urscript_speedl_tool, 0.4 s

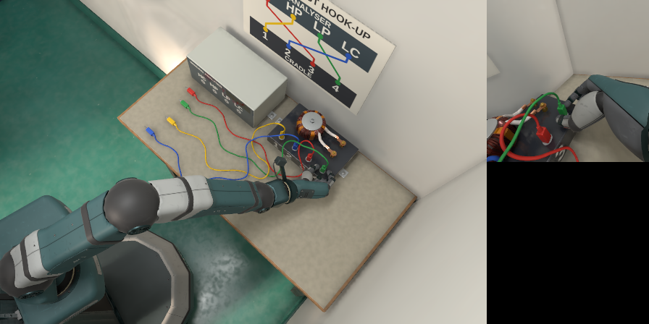R 209 1029 353, 39 56 73, 88 0 -47, 11, tips 15 28 124, 15 65 125, 6 44 68. Camera 1087, -1 94 35, 100 2 0

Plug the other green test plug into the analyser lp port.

speedl(in_tool([0.003, -0.007, -0.048, -0.02, 0.00, 0.01]), a=5)
rq_move(224)
set_thumb([0.000, 0.000, 0.000])
set_index([0.000, 0.000, 0.000])
set_middle([0.000, -0.002, 0.016])
